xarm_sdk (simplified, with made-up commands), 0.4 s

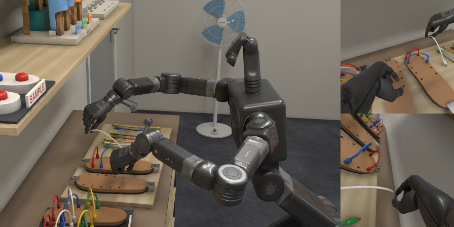R 687 -86 107, 44 -7 -89, 60 77 23, 1, tips 15 35 124, 16 58 125, 7 45 64, -10 43 57, -22 41 52. L 535 203 87, -7 -46 -88, -99 15 0, 10, tips 15 -29 124, 15 -65 125, 7 -44 74, -10 -40 66, -21 -39 59. Base. Camera 469 1746 911, -6 -93 -37, -100 5 3
right.set_servo_cartesian([686.8, -85.9, 106.9, 165.3, 22.4, 136.5])
right.set_gripper_position(11)
right.move_thumb(15.2, 35.1, 123.7)
right.move_index(15.9, 57.9, 125.3)
right.move_middle(6.8, 44.7, 64.1)
right.move_ring(-9.7, 42.7, 56.6)
right.move_little(-21.8, 41.0, 51.7)
left.set_servo_cartesian([534.7, 203.2, 87.1, -179.7, -28.0, -98.7])
left.set_gripper_position(89)
left.move_thumb(14.8, -29.1, 124.3)
left.move_index(15.3, -64.6, 125.0)
left.move_middle(6.5, -43.7, 74.5)
left.move_ring(-9.9, -40.3, 65.8)
left.move_little(-21.5, -39.3, 59.2)
base.move(0.0, 0.0, 0.0)

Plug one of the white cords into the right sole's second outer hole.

right.set_servo_cartesian([666.7, -72.0, 126.3, 163.3, 10.3, 124.9])
right.set_gripper_position(0)
right.move_thumb(16.1, 41.1, 121.9)
right.move_index(16.9, 51.6, 123.3)
right.move_middle(6.8, 44.8, 64.3)
right.move_ring(-9.8, 42.4, 55.9)
right.move_little(-21.5, 41.0, 51.8)
left.set_servo_cartesian([534.6, 203.2, 87.0, -179.6, -28.0, -98.8])
left.set_gripper_position(87)
left.move_thumb(14.7, -28.6, 123.9)
left.move_index(15.2, -64.5, 124.9)
left.move_middle(6.4, -43.6, 74.5)
left.move_ring(-9.9, -40.3, 65.9)
left.move_little(-21.4, -39.4, 58.8)
base.move(0.0, 0.1, 0.0)
